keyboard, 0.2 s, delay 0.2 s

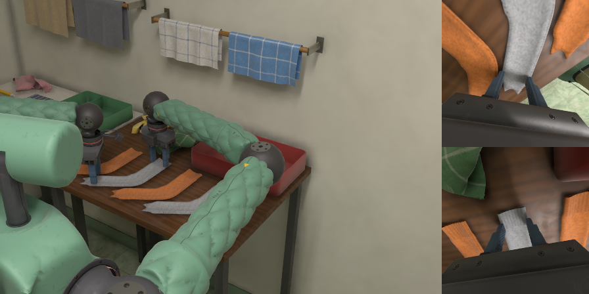R -196 878 1493, 0 100 0, 83 0 -56, 45. L -391 878 1392, 0 100 0, 0 0 -100, 45. Camera 903, 1 48 88, 100 -2 0

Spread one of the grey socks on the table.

R> f2 L> f2
